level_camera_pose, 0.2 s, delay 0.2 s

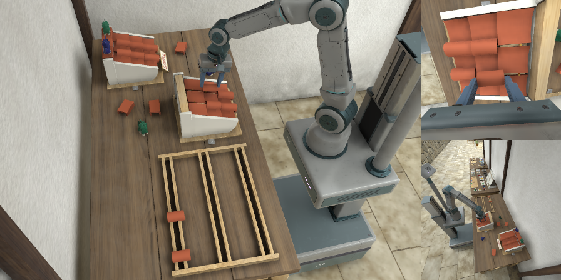R 6 1030 1080, -16 99 -3, -97 -17 -18, 53. Base. Camera 1169, 0 79 62, 100 -1 0
R501757520484599497403483482053 B500500500

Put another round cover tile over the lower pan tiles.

R503760521483598497403483483042
